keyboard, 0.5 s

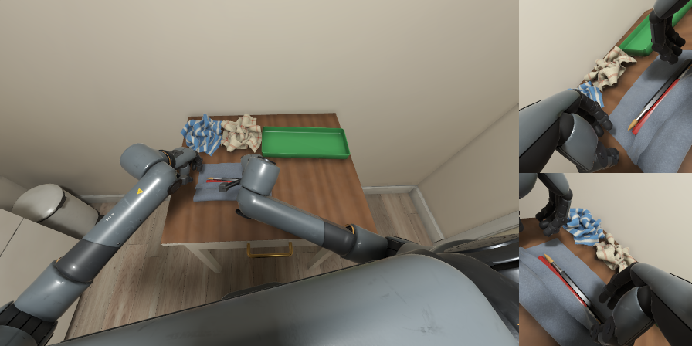R -31 577 359, 0 100 3, -16 -3 99, 32, tips 17 21 123, 26 69 124, 6 70 124, -15 70 121. L -218 578 383, 0 100 2, -30 2 -95, 28, tips 16 -25 124, 26 -69 125, 6 -69 125, -15 -69 121. Base. Head -13 56. Camera 1438, 0 83 55, 100 0 0

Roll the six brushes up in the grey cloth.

R> d15 f14 s1 q1 x2 thumb 0 2 0 middle 0 1 0 L> d33 f10 s13 q8 x1
